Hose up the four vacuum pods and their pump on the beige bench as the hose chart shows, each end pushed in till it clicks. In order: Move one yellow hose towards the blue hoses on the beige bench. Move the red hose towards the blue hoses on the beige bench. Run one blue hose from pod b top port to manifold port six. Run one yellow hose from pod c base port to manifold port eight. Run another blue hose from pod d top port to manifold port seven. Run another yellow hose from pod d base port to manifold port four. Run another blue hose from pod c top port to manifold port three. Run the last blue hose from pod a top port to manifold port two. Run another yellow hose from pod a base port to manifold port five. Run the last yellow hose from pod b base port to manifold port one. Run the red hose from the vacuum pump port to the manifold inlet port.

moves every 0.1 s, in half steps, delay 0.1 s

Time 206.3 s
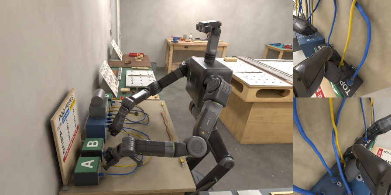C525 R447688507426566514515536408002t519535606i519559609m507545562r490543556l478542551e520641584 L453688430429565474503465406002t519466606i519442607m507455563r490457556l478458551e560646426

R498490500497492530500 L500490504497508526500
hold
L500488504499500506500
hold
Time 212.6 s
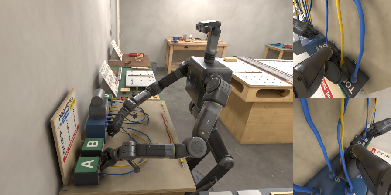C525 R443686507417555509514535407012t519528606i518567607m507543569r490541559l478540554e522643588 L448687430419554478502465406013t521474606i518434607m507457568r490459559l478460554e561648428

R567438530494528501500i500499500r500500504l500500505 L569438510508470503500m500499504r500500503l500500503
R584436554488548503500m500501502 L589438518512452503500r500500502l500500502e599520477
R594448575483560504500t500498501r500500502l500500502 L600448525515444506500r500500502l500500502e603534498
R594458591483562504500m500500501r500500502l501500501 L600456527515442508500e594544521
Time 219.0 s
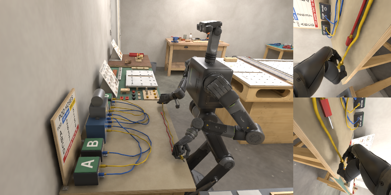C525 R542691623493572569400500491002t519534606i519559608m506544566r490540559l479540553e600631660 L555691452506572431600500508001t518465605i518442607m507456566r490460559l479460553e652652465

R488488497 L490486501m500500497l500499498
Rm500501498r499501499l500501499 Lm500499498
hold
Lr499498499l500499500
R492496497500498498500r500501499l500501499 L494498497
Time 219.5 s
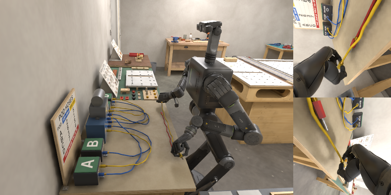C525 R540689622493572569400500491003t518534606i518558607m506544563r490542557l478541552e599631660 L554688452506572431600500508002t518466606i518442607m507455563r490459556l479459551e650654466

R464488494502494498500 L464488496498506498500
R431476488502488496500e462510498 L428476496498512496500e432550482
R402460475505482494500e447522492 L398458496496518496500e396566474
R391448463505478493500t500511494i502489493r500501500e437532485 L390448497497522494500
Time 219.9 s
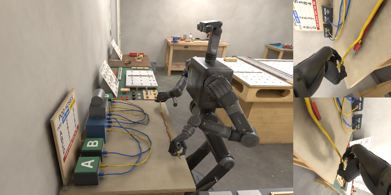C525 R534687622492571569401501487003t518534606i518558607m506545563r490542556l478542551e595632660 L548686452504571430600499504002t518466606i518442607m507455563r490457556l478458551e644659464

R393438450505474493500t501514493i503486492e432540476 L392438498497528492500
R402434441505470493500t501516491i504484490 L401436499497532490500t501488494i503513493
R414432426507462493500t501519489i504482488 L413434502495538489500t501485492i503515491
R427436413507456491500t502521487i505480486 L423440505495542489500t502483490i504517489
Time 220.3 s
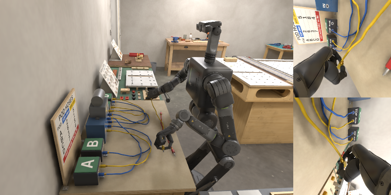C525 R513676613484570570405507470002t518534606i518558607m506545563r490543556l478542551e581640655 L526675452495570428599493487002t518466606i518442607m507455563r490457556l478458551e618669459

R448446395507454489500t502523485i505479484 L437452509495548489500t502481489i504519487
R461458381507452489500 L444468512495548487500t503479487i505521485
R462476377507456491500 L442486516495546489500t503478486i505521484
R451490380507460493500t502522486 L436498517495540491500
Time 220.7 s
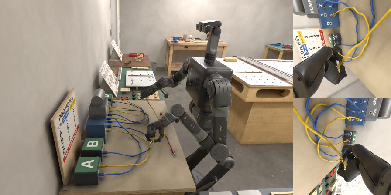C525 R500665593467568566419516443002t518535605i518558607m506545563r490543556l478542551e564649643 L512665454478568430589484457001t517465605i519443607m507455563r490457556l478458551e600669449

R445498381505464494500 L430506516497536492500
R443500381505466494500 L428508516497534492500
R441502381505466493500 L428510516497534492500
R443502383503466492500 L432510516499534494500
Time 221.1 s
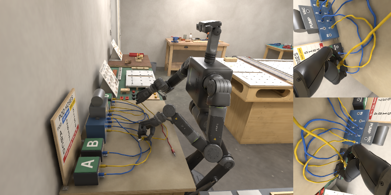C525 R490664569454566559437523426002t519535606i518558607m506545563r490543556l478542551e548655626 L498666458465567435574477437001t518465605i519442607m507455563r490457556l478458551e588667443

R445502383503466494500 L433510519499536494500
R447502383503466494500 L434510517499536494500
R447502383503464492500 L433514519499536492500e447482490
R445502383501462490500 L431518518499538492500e446480494
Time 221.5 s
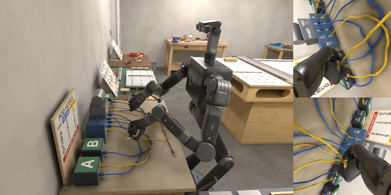C525 R476665542444567549460529413002t519535606i518558607m506545563r490543556l478542551e533652604 L482669462452568444553472420001t518465605i519442607m507455563r490457556l478458551e575662439

R440506387501458488500 L429524518499544490500e442476493
R440508392500456486500 L428534516500546486500
R443518403499454476500 L432554512501546476500
R447528415499456470500 L438570513504544468500
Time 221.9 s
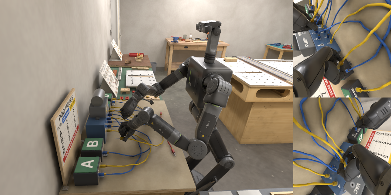C525 R465666521439571535485533407002t519535606i518558607m506545563r490543556l478542551e525647593 L469674465445571457529468410001t518465605i519442607m507455563r490457556l478458551e566658438

R452532444499470472500 L449566508503532472500
R459530471500486480500 L459550505502516480500
R477520491499496488500 L479526504
L496506504500502496500
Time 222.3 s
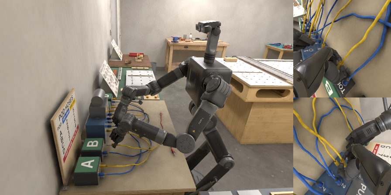C525 R455672507446581524511535407002t519535606i518558607m506545563r490543556l478542551e519638580 L458687467451582470502466406001t518465605i519442607m507455563r490457556l478458551e552652441

Rt501520487i505479485 Lt503480488i505520486
Rt500516490i504483488m500501499r500501499 Lt502484491i504517489m500499499r500499499l500500499
Rt499512494i503486492m500501498r499501498l500501499 Lt502488494i503513492m500499498r500499498l500499499
Rt499509496i502489494 L500498502t501491496i502510494r500499499
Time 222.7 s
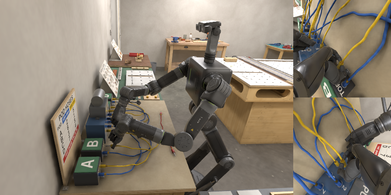C525 R455673507448582523513534407002t519535606i518558607m506545563r490543556l478542551e519638579 L457688467452583470501467406001t518465605i518442607m507455562r490457556l478458551e551651442

R500498504m501500500r500500499 Lm500501500
R501498506m500500501r500499501l500499501 L501496506l500501501
L503496506
R503498506
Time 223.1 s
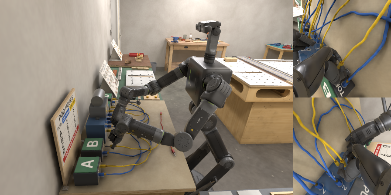C525 R454674507448582523512534407003t517534606i518558608m507545562r490544555l478543550e519638579 L457688467452583470501467406002t518466606i518442607m507455561r490456555l478457550e550651442

hold
hold
L502496502
R502496500500500502500 L502498502500496502500
R502494498500500504500 L502500502500492504500
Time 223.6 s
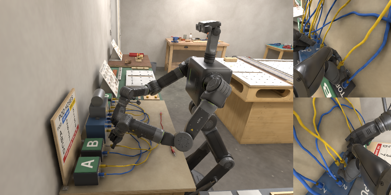C525 R454674508448582523512534407003t517534606i518558608m506546562r490543556l477542551e519638580 L457688468452583470501467406002t517466606i518442607m507455562r490456555l477458551e550651442

R500494498499500506500 L500502504499490506500
R494496499 L494500503
R490498501 L488500501
R484498500 L484498500
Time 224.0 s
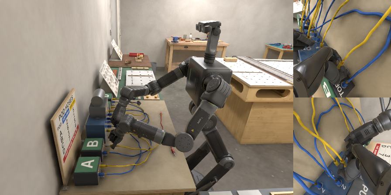C525 R454673507445580523511534407003t517534606i518558608m506546562r490543556l477542551e519638580 L457689468452581468507466406002t517466606i518442607m507455562r490456555l477458551e552652443

R486498500 L486496500
R492496499 L492496501
hold
hold
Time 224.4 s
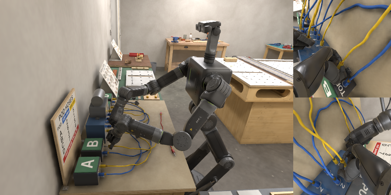C525 R451673507445581523511534407003t517534606i518558608m506546562r490543556l477542551e518636578 L454689467452581468506467406002t517466606i518442607m507455562r490456555l477458551e549651444

hold
hold
hold
hold
L504498500
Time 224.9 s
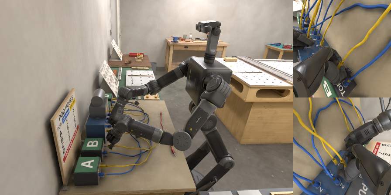C525 R451673507445580523511534407003t517534606i518558608m506546562r490543556l477542551e518636578 L454689467451581468506466406002t517466606i518442607m507455562r490456555l477458551e549651444

R504496502
hold
hold
hold
R494498501 L494496501
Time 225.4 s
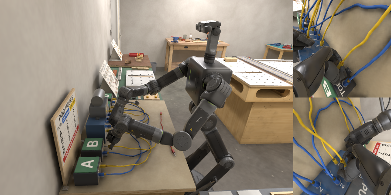C525 R451673507445581523511534407003t517534606i518558608m506546562r490543556l477542551e518637578 L454689467451581468506466406002t517466606i518442607m507455562r490456555l477458551e549651444

R486498502 L486496500
R482498502500498504500 L482496502499502506500
R482498502499498510500t500511494i502488492l501500500 L484498502498504514500
R488496503498494518500t500514493i503486491 L490496503498506522500t501487493i502512494m500500501r500501501l501500500
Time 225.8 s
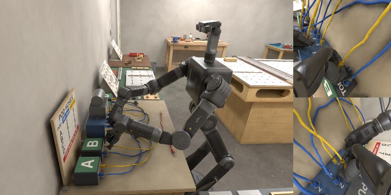C525 R449673506444580522512534407003t518534606i518558607m506546562r490543556l477542551e518636577 L452689467450580468506466406002t518466606i519442606m507455562r490456555l477458551e548650445

R492496503497492526500t500516491i504484489 L496494502497508528500t501484491i503514492
R496494504496490534500t500518490i504482488 L500494502496512534500t501482489i503516490
R496492504496488538500t500521488i504480486 L500492502496514538500t502480488i504518488
R496492504495488540500t500523486i505479484 L500490504497514540500t503478486i505520486
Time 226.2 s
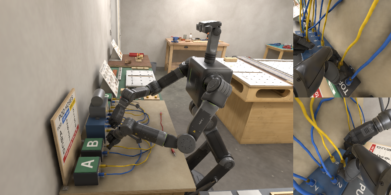C525 R449673506430569518511535407003t519534606i519558607m506546562r490543556l478542551e520640581 L451689467433568470507466406002t518465605i519442607m507455562r490457556l478458551e554654442

R496490502496488538500 L500490504498512536500t503478486i504521485e545522493
R496490502497492524500 L498488504497508524500
R498488500499496512500 L498488504499504512500
hold
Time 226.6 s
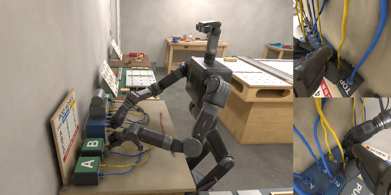C525 R448673506417555512511536407003t520534606i519558607m506546562r490543556l478542551e523645588 L450689467420554474507465406000t518463604i519444606m507455562r490457556l478458551e562658441

hold
L502490504t502485492i503515490
L504494500500498500500t501495498i501506497
L504496500t500501500i500500499
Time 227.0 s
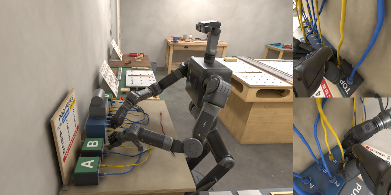C525 R448673506417554511511536407003t521534606i519558607m506546562r490543556l478542551e523645588 L450689467419553475506465406000t518463604i519444607m507455562r490457556l478458551e563658440

Lt500502500i500499500
R498490502 L502494504500502500500t500502501i500499500
L502490504498504500500t500503500i500498500
L504488504498504500500t500504499i500497499
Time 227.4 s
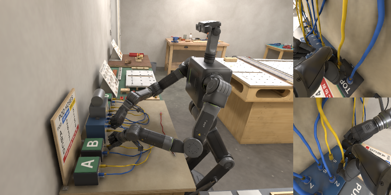C525 R448673506417554511511536407003t521534606i519558607m506546562r490543556l478542551e523645588 L450688467419553475506465406002t518466605i519442607m507455562r490457556l478458551e563658440

L503488506
Lt500500499i500499498
L502498502500500500500t500499500
Li499499500m500500501r500500501l500500501
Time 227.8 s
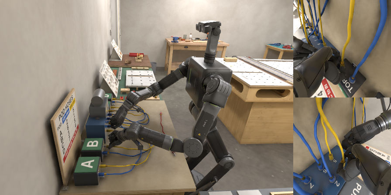C525 R448673506417554511511536407003t520534606i519558607m506546562r490543556l478542551e523645588 L450687468419553476505465407006t518468604i519439606m507455562r490457556l478458551e563657439

Lt500500501i499499501m500501503r500501502
hold
Lt500497502i500503501m499501511r500502509l501503508
Rt498522485i505478484 Li500504501
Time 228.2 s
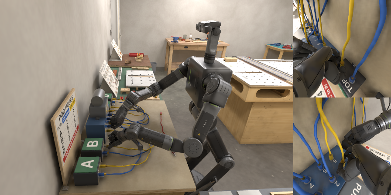C525 R448673506417554511511536407003t520534606i519558607m506546562r490543556l478542551e523645588 L450687468419553476505465407006t518468605i518438607m507456565r490458558l478458552e563657439

Lr500501507
Lt500497499i500503498m500499502r500500502
Lt502487493i503512492m500500498r500500498l500499498
Lt503479487i505519486m500500497r500500497l501500497
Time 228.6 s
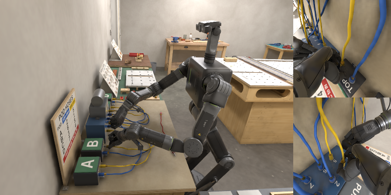C525 R448673506417554511511536407003t520534606i518558607m506546562r490543556l478542551e523645588 L450687468419553476505465407003t518466606i518440608m506457574r490460566l478461559e563657440

Lt503477485i505521485m500500497r500500497l501499497
Lt503477485i504523484m500500497r500500497l501499498
Lm500500497r500500497l501499498
Lm500500497l500500498
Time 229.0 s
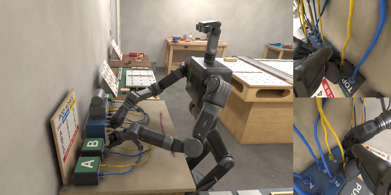C525 R448673506417554511511536407003t520534606i518558607m506546562r490543556l478542551e523645588 L450687467419553476505465407002t517465606i518439608m506457570r490460562l479460556e563657439

Li505523483m500500497r500500497l500500498
hold
R494490501 L498496502m500500497r500499497l500499498
R486492502500496502500t497522484i505478483 L488494503500502500500
R477492503500494500500 L478492501500504500500t504477484m500500497l500499498
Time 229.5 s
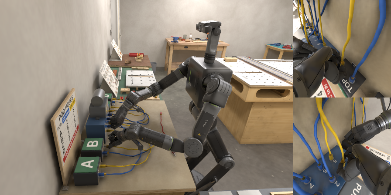C525 R448673506417554511511536407003t520534606i518558607m506546562r490543556l478542551e523645588 L450687468419553476505465407002t517465606i518439608m506457566r490459558l479459553e563657439

R469492505500494500500 L472494501500506500500m500499498r500499498
R465492504498496502500 L470496501
R459494505498496502500 L464498500500502500500
R453496505t500523485i504479485 L460498497i505523484m500499499r499499499
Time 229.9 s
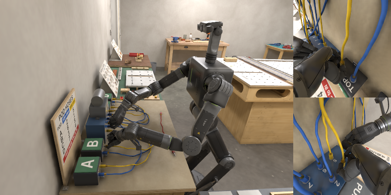C525 R446673506417555507516535408003t521534606i519559607m506546562r490543556l478542551e521643588 L448686468419554478502465406002t520465605i518439608m506456563r490458556l478459551e559656440

R451496504 L458498497
R463496506 L468498498
L474498499
Rt499521488
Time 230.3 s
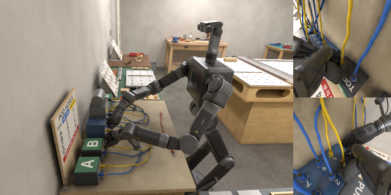C525 R443673506417556506517535408002t523535604i519559607m506546562r490543556l478542551e520641587 L445686467419554479501465406003t521465605i518440607m506455562r490458556l478459551e556654441

hold
hold
R483496504t499512494i502487493 L486498498t500486493i503514493
R494496501500502500500t499501500i500498500 L496496500t500499500i500502500
R500496500t500499500i500501500 L502498500t500501500i499500500
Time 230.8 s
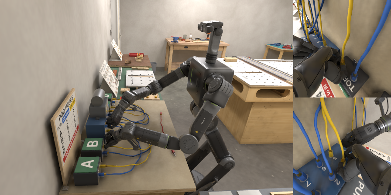C525 R443673506417555506517535408002t523535604i520559607m506546562r490543556l478542551e520641587 L445686468418554479501465406003t521465605i522440607m506455562r490458556l478459551e556654441

R502498500500500500500t499498500 L506498501t500502500i496499499
R504498500t500497501i500502500 Lt500503501i499497500
Rt500497501i500502500 L504496500t500504501i499497499
R504496502t498494503i499506500m500499504r500499502l500499501 L504494500500500500500t499505501i499495500m500501504r500502502l500501502
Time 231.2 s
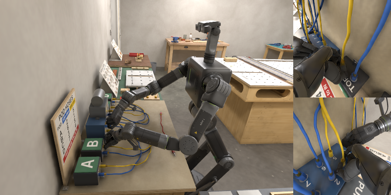C525 R442673506417556506517535408006t523533604i519561607m506546562r490543556l478542551e520641587 L445686467419554478502465406007t521468605i519438607m506455562r490458556l478459551e557655440

R508490503500502500500t495493503m500498507r500498506l501498505 L508488501t498504500m500501506r500502506l501502505
R525472509498508500500t494496501i498503500m500499508r500499505l500499504 L526468503502494500500t497502500r500501505l500501504
R549452516496518502500t496499500i499501501m500499507r500499503l501498504 L550446506504484500500m500500506r500500503
R573450530492536503500m500500505r500498504l501499504 L575436511510468503500i499500501m500500506r500500502l500500502e559530499
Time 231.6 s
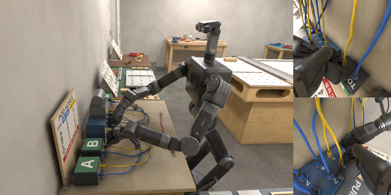C525 R446670506418556509514535407014t518526607i518566607m506544570r490541561l478540555e521642588 L448683467419554477504466406013t519472606i518434607m506456568r490459561l478460555e559655439

R588458542486554502500l501499504 L591440512514452504500r500500502e572546522
R598472559483566504500m500500502 L603452512516442504500e582554544
R601480570483568504500r500500502 L606462510515440506500m500500501r500500502l501500502e582552558
R604492578483566504500l500500501 L608474510516442504500r500500502e585550568
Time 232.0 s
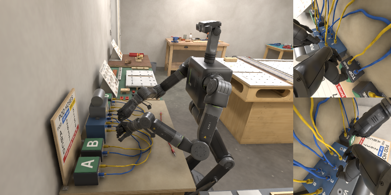C525 R463662516424556532479526406013t517527606i518566608m506543574r490539564l479539559e528650591 L467672468429556457534475410013t518472606i517433608m506456573r490459563l478460557e573663441

R603498584483564504500r500501501 L608482510516444504500r500500502e586546578
R603506586485560504500r500501501 L608488508514448504500m500500501r500500502l500500501e587538582
R601510588488558503500 L608496508514450504500e587526566
R600514590490556503500 L606500508512452503500e586512544
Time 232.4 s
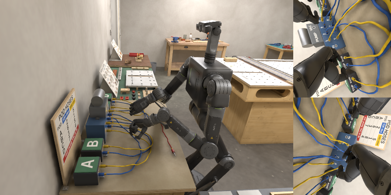C525 R484663533440559554442514420013t517527606i518566608m506543574r490540566l478539560e541661594 L489669469446559441566486426012t518472606i517433608m506456574r490459565l479460559e590671455

R596516590490552503500 L604506510512456503500e582502523
R596522590490550503500 L600510509510458503500e584496526
R594526589490548501500e604536524 L596516509510458501500e580492519
R592530591490546501500e643538514 L589524510510460501500e576488521
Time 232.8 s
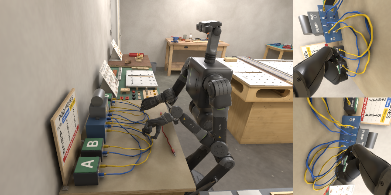C525 R504666551460564566418506443013t517527606i518566608m506543574r490540566l478539560e555668599 L510670469463563432585493448012t518472606i517433608m506456574r490459566l478460559e607673461

R592534591490546501500e674532506 L585532512510462501500e575484513
R590538591492544501500e676514512 L585538512510462501500e579480517
R588542591494542501500e671494520 L588540508510462501500e574474502
R583550586494540501500e660476524 L590542506510464501500e580466501
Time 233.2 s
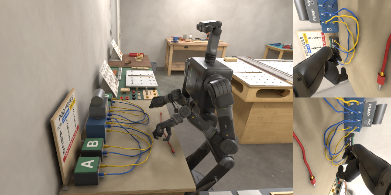C525 R524673569480569570404502470013t517527606i518566608m506543574r490540566l478539560e586674602 L529677471481568430596498472012t518472606i517433608m506456574r490459566l478460559e623669464

R572556577494536501500e638466524 L586540504508470503500e582462505
R552558556496526502500e599466529 L568542502506478501500e574462508
R530552536498514502500 L544540499e555470510
R512532515 L518526498502496500500e533480510
